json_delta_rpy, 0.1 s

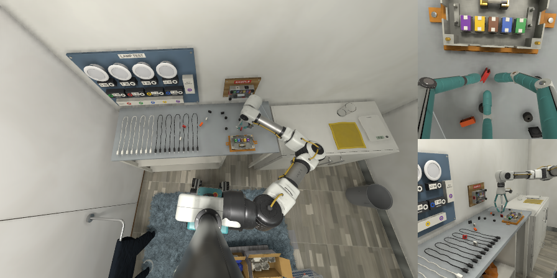R 583 -183 55, 0 0 -100, 32 95 0, 27, tips 0 -20 200, 17 10 200, -17 10 200. Base. Camera 108 5 1041, 34 4 -94, 10 -99 0

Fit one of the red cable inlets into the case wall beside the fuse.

{"arm": {"position": {"x": 0.8, "y": -0.6, "z": -6.5}}}
